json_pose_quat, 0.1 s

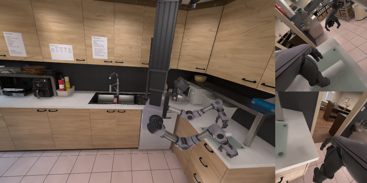R 635 -153 83, 6 25 -97, 94 -35 -3, 39, tips 15 10 116, 24 84 118, 5 43 74, -11 40 66, -27 38 59. L 670 166 152, 0 0 -100, -46 89 0, 66, tips 15 -6 125, 24 -87 125, 5 -87 125, -11 -40 66, -27 -38 59. Base. Camera 97 -1037 825, -25 90 -34, 95 29 7
{"right": {"position": [0.635, -0.153, 0.083], "rotation": [0.085, -0.814, -0.566, -0.098], "gripper": 0.039, "thumb": [0.015, 0.010, 0.116], "index": [0.024, 0.084, 0.118], "middle": [0.005, 0.043, 0.074], "ring": [-0.011, 0.040, 0.066], "little": [-0.027, 0.038, 0.059]}, "left": {"position": [0.670, 0.166, 0.152], "rotation": [0.000, -0.238, 0.971, 0.002], "gripper": 0.066, "thumb": [0.015, -0.006, 0.125], "index": [0.024, -0.087, 0.125], "middle": [0.005, -0.087, 0.125], "ring": [-0.011, -0.040, 0.066], "little": [-0.027, -0.038, 0.059]}, "base": [0.000, 0.000, 0.000]}

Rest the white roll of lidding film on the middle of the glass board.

{"done": true}
